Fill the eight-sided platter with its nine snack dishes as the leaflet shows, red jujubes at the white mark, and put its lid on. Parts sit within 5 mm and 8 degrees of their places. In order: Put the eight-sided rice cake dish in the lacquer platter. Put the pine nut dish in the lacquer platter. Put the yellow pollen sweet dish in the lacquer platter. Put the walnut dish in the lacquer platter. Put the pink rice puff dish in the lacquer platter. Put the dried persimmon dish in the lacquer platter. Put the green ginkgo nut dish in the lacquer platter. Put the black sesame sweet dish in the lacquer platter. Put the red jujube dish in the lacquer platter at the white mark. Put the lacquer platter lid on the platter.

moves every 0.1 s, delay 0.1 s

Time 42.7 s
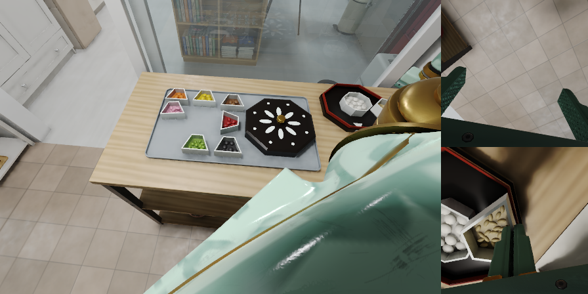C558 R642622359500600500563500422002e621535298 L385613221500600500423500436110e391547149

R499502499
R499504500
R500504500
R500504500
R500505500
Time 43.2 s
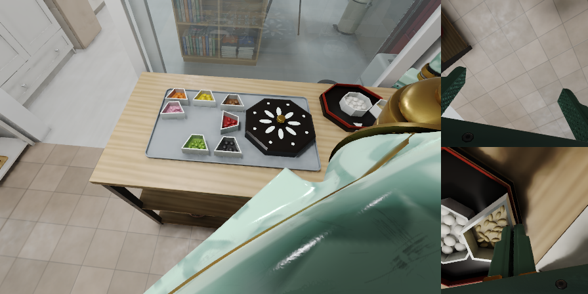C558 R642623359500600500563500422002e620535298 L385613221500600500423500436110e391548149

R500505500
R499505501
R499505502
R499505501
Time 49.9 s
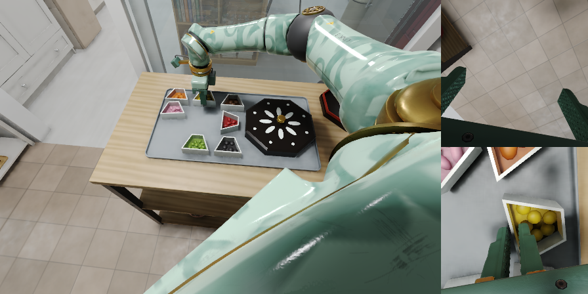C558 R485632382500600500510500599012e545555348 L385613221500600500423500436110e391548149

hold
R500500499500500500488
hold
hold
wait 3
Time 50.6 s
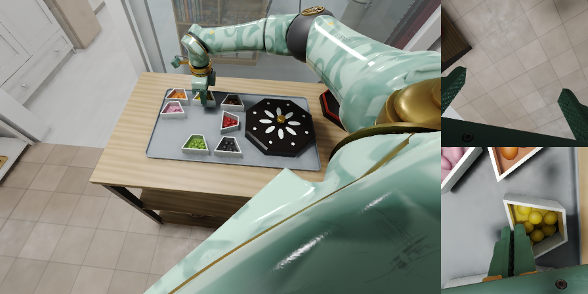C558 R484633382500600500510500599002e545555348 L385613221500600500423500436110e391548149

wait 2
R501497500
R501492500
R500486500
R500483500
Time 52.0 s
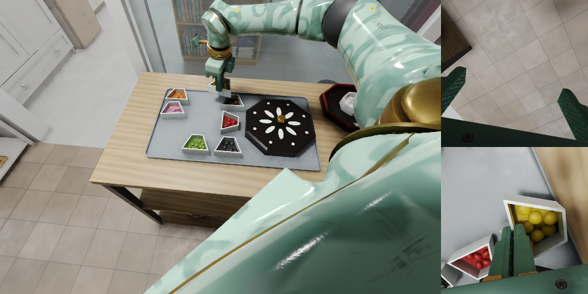C558 R499620384499600501537500593002e560548348 L385613221500600500423500436110e391548149

R565500510500535499500
R567500510500536500500
R567500510500537500500
R567501509500536500500
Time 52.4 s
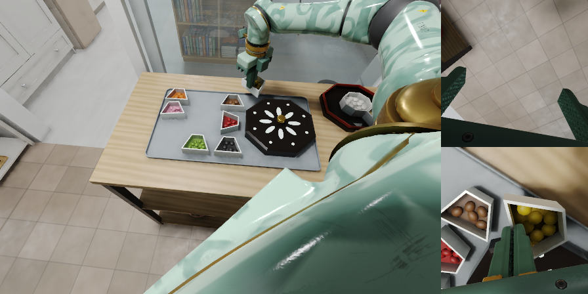C558 R526620388500600501578500562002e580547342 L385613221500600500423500436110e391547149

R566500510500536500500
R567500510500536499500
R567500510500536499500
R567500510500536500500
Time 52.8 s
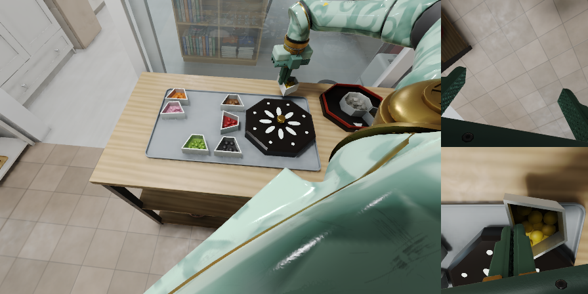C558 R559620393500600501600500505002e594544334 L385613221500600500423500436110e391547149

R567500510500536500500
R566501509501536499500
R562501509501534499500
R557502509500530499500
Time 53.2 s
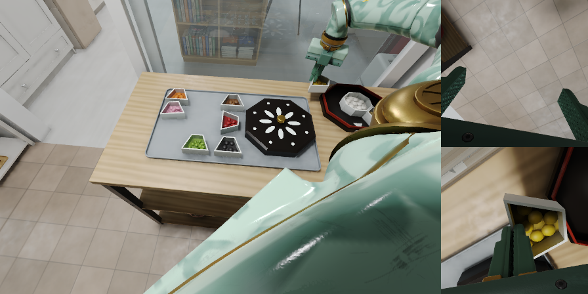C558 R588620397500600501588501453002e600542329 L385613221500600500423500436110e391547149

R547504507500525500500
R536505505501520500500
R524504504500513499500
R514503502500508499500
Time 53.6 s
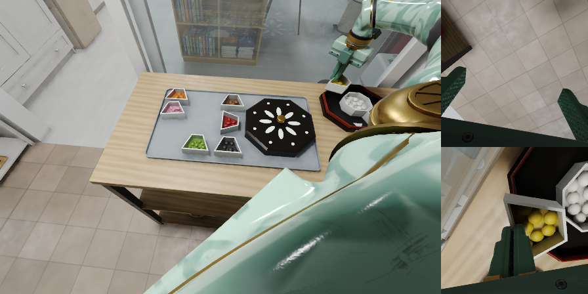C558 R607622400500600501566501425002e598544330 L385613221500600500423500436110e391547149

R506502501
hold
hold
hold
hold
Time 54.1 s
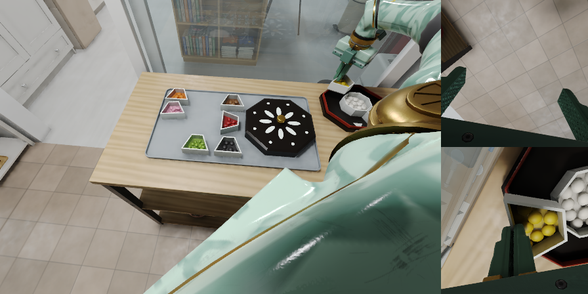C558 R609622400500600501563501422002e597545332 L385613221500600500423500436110e391548149

R500501499
R499503499
R499505500
R499506500499500501500
R501506499
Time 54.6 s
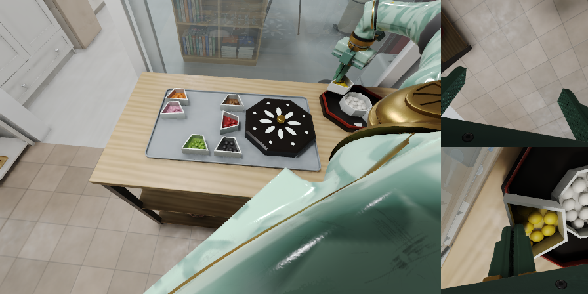C558 R609623400500600501563501422002e597546332 L385613221500600500423500436110e391548149

R502505498500500500500
R502505498
R501505498
R500505499
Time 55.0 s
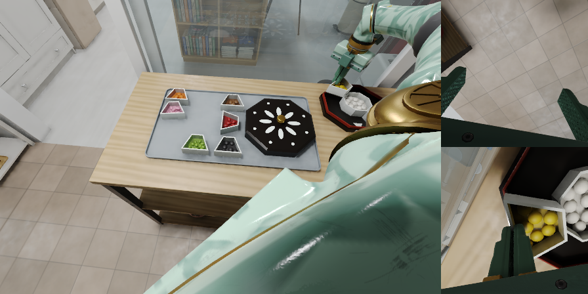C558 R609626400500600501563501422002e596547332 L385613221500600500423500436110e391548149

R500505499
R501506500
R501506500
R500506500
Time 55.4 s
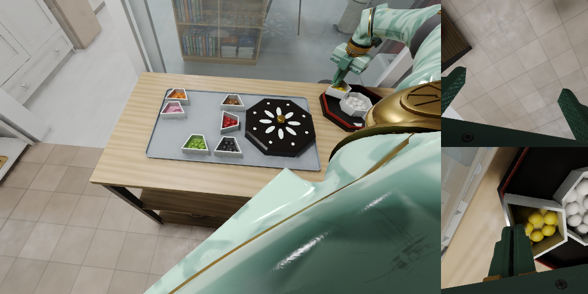C558 R609628400499600501563501422002e595548333 L385613221500600500423500436110e391548149

R500506500
R500506500
R499505500
R500505500
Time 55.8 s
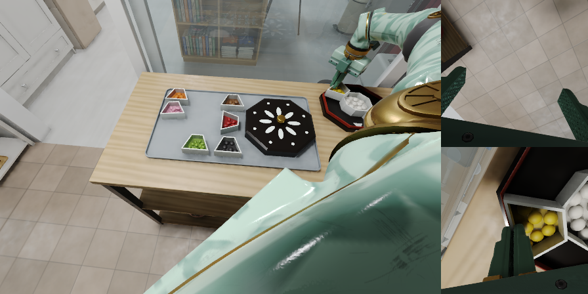C558 R609630400500600501563501422002e594550334 L385613221500600500423500436110e391548149

R500505500
hold
hold
R500501499
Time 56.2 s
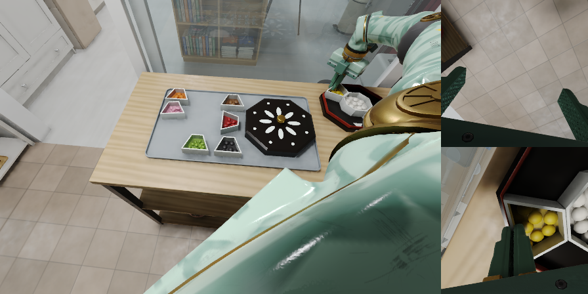C558 R609632400500600501563501422002e593551334 L385613221500600500423500436110e391548149

hold
hold
R500501500500500500510
hold
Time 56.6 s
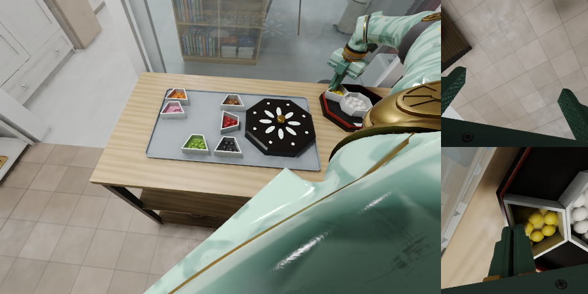C558 R609632400500600501563501422002e593551334 L385613221500600500423500436110e391548149

hold
hold
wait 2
R501497499
R500493499
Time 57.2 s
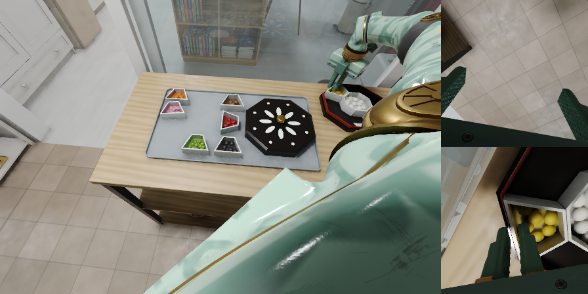C558 R609632400500600501563501422012e593551334 L385613221500600500423500436110e391548149

R499488499500499500500
R496486499500497500500
R490485497500493500500
R482487496500488500500
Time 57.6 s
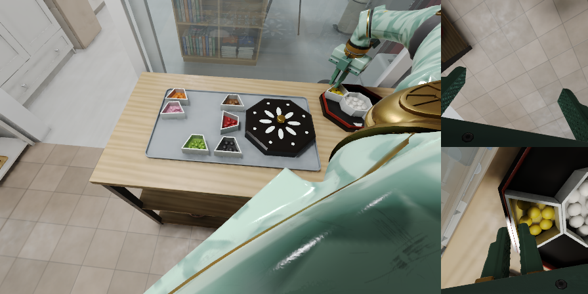C558 R608628400500600501564501424012e596548332 L385613221500600500423500436110e391548149

R473492493500482500500
R465497491500476501500
R457499489500471501500
R451500488499467500500
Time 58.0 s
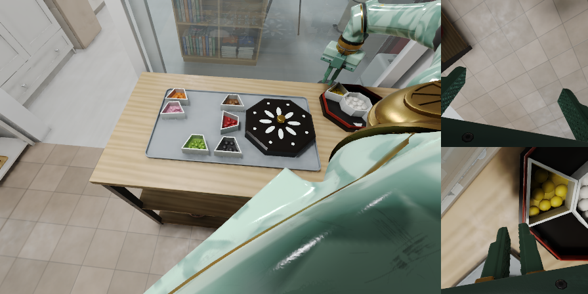C558 R597624397500600501582501443012e600543329 L385613221500600500423500436110e391548149

R448500487499465500500
R447500487500464501500
R448501486500464501500
R448501486500464501500
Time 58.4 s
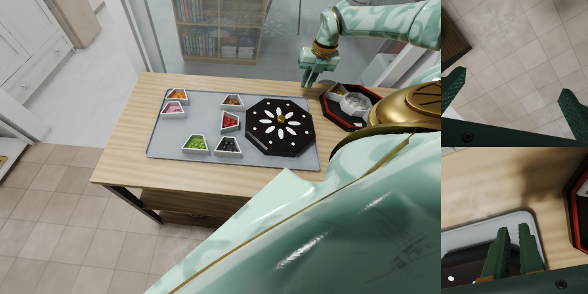C558 R575624392500600501600500491012e601542329 L385613221500600500423500436110e391548149

R447500487499464500500
R447500487499464500500
R447501487500464500500
R448501486500464501500e479506515
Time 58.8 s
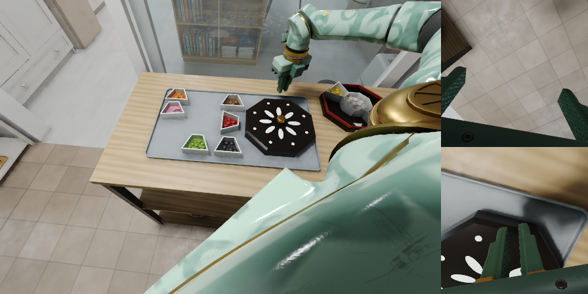C558 R555623387500600500592500538012e596545333 L385613221500600500423500436110e391548149

R448500487499464501500
R448500487500464500500
R451502487500467500500
R457503489500470500500
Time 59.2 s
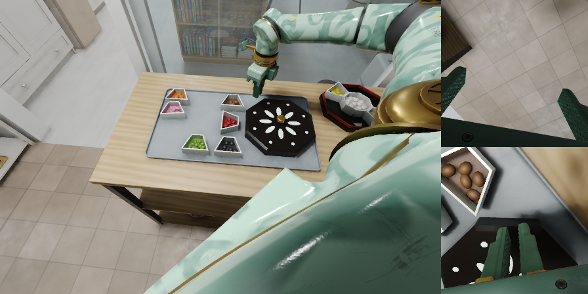C558 R532624381500600500559500581012e585548339 L385613221500600500423500436110e391548149

R465504491500475500500
R472506493500481500500
R481505495500488501500
R489503497500493501500
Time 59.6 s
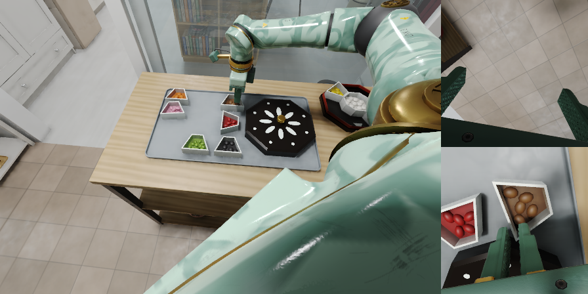C558 R513625377501600500517500598012e575551344 L385613221500600500423500436110e391548149

R496502498
R499501500500499500500
hold
hold
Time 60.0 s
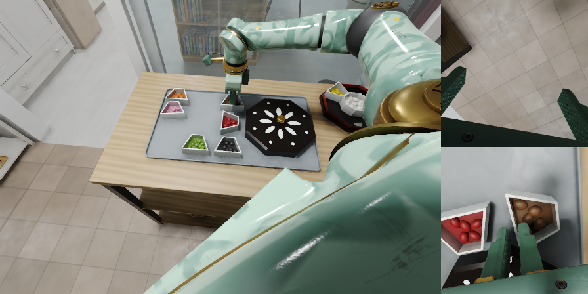C558 R510626376500600500511500599012e573552345 L385613221500600500423500436110e391548149

R501504499
R501509499
R501513500
R500514500
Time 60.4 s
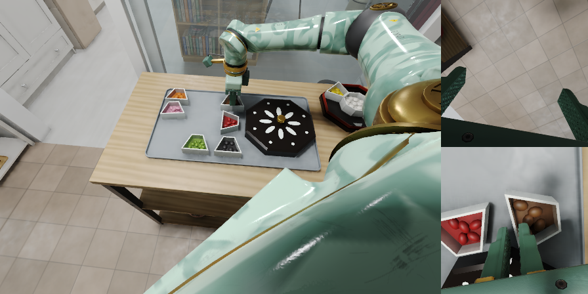C558 R510627376500600500511500599012e572553345 L385613221500600500423500436110e391548149

R500511500
R500507499
hold
hold
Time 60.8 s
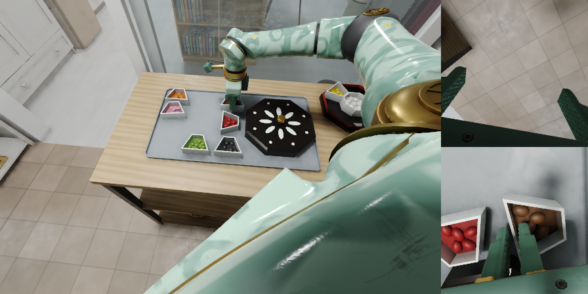C558 R511632376500600500511500599012e572555344 L385613221500600500423500436110e391548149

hold
R500501500500500500488
hold
hold
hold
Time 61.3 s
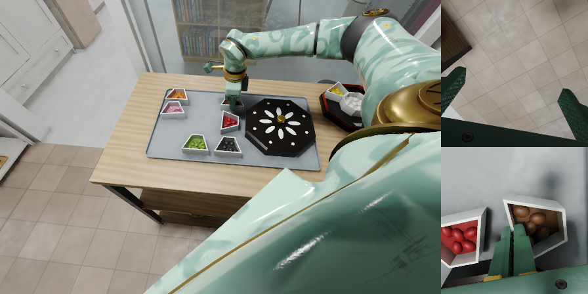C558 R510633376500600500511500599002e571555344 L385613221500600500423500436110e391548149

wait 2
R501496500
R501492500
R500485500
R500481500
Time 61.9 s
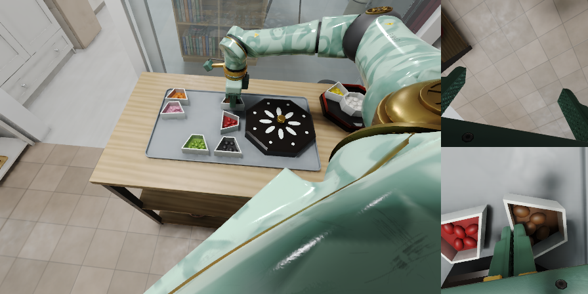C558 R511631376500600500511500599002e572554344 L385613221500600500423500436110e391548149

R503477500499501500500
R507475500499503500500
R516476501500508500500
R526480502500513500500
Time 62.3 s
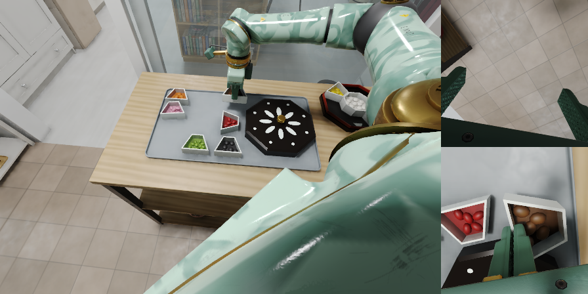C558 R513620376500600500514500599002e575550344 L385613221500600500423500436110e391548149

R538486503500519500500
R548491504500525500500
R558496504500530500500
R564499504500532500500
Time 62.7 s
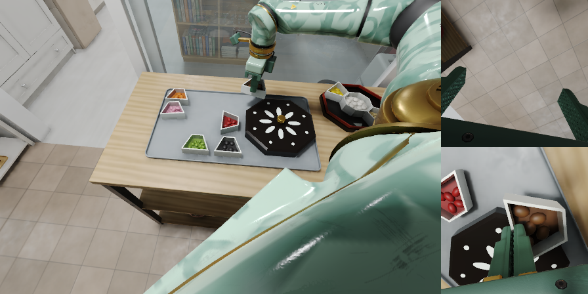C558 R530614377499600500545500589002e587546338 L385613221500600500423500436110e391548149

R567500505500534500500
R567500505500534500500
R567500505500534500500
R567500505500534500500
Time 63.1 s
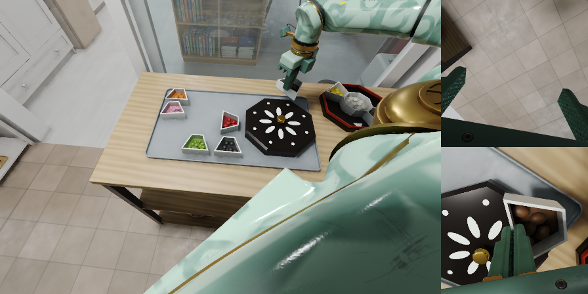C558 R559614379499600500583501556002e603540327 L385613221500600500423500436110e391547149

R565500505500533500500
R561501505500531499500e513495483
R553505504500527499500e509500488
R543509503500522500500
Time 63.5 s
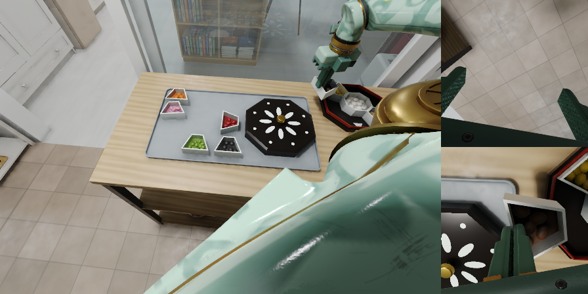C558 R587614382499600501599501511002e610536318 L385613221500600500423500436110e391547149

R531513502500515500500
R521515501500510499500
R511513501501505499500
R503509500
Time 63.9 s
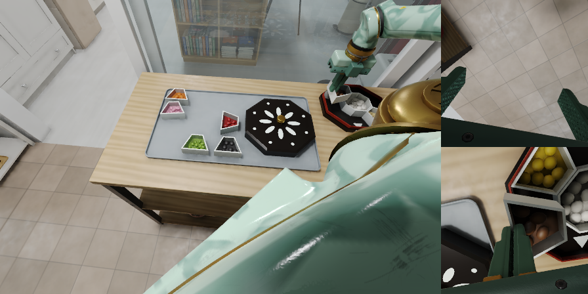C558 R599620382499600501599501490002e611537316 L385614221500600500423500436110e391548149

R500505500500500500500
hold
hold
hold
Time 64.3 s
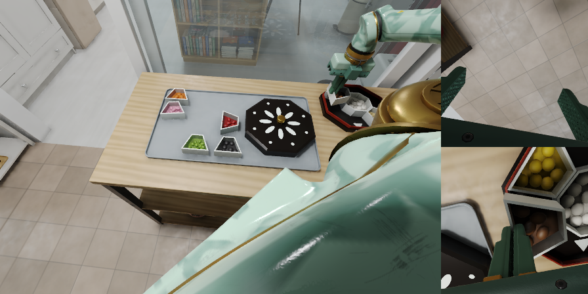C558 R599622383499600501599502489002e611537317 L385614221500600500423500436110e391548149

R500501499
R500503499500501499500
R500505499
R500506500500500499500
R501506500
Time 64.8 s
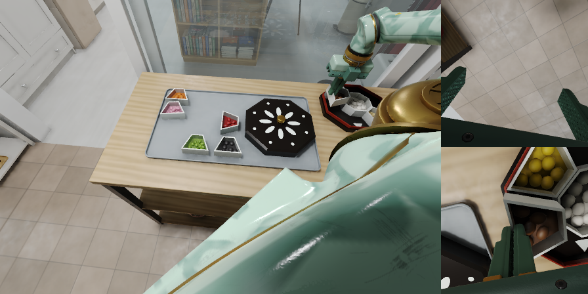C558 R599624382500600501599501489002e610537317 L385614221500600500423500436110e391548149

R501505500
R502505499
R502505499
R501505500
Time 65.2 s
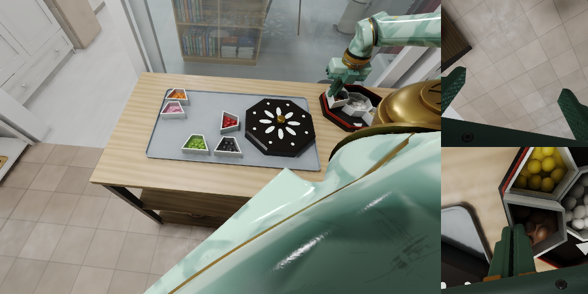C558 R599626382500600501599500489002e610538318 L385614221500600500423500436110e391548149

R500506500
R500506500
R500506500
R500506499
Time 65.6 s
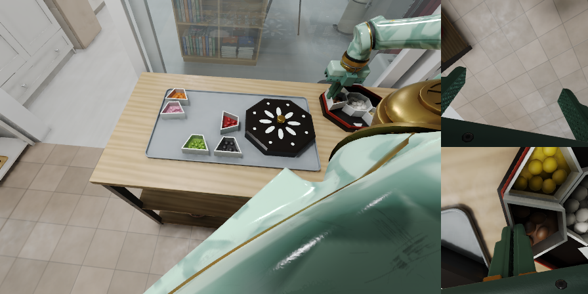C558 R600628382500600501599500489002e609538319 L385614221500600500423500436110e391548149

R500506499
R500505500
R500505500
R500505500
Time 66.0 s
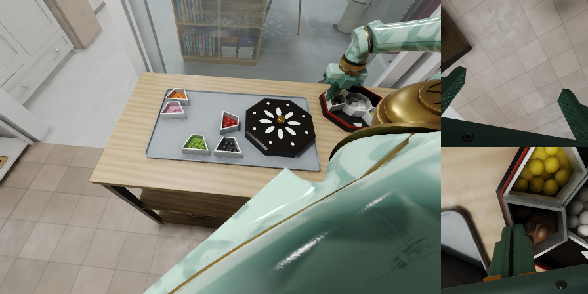C558 R600631382500600501599500489002e608539320 L385614221500600500423500436110e391548149

R500505500
R500504500
R500502499
hold
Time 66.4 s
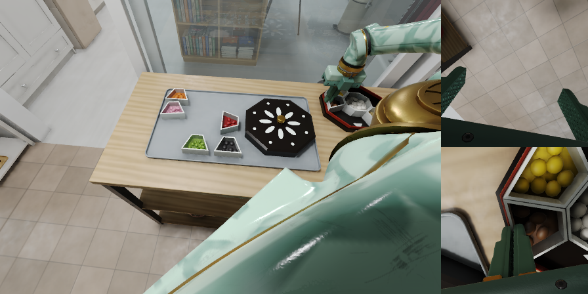C558 R600632383500600501599500489002e608539321 L385614221500600500423500436110e391548149

hold
hold
R500501500500500500510
hold
hold
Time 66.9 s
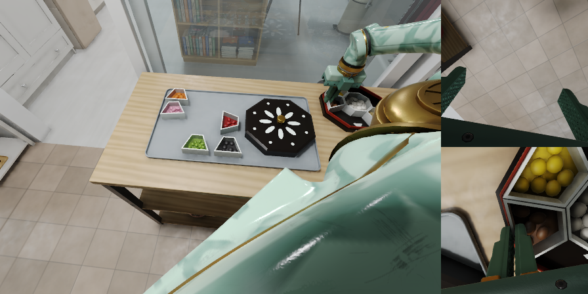C558 R599632382500600501599500489012e608539321 L385614221500600500423500436110e391548149

hold
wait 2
R500496500
R500492500
R498488499
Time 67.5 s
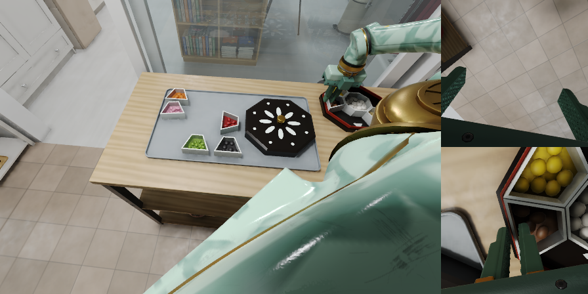C558 R599632382500600501599500489012e608539321 L385614221500600500423500436110e391548149

R494486499500498500500
R487486498500495500500
R477488497500492500500
R465492496500488500500
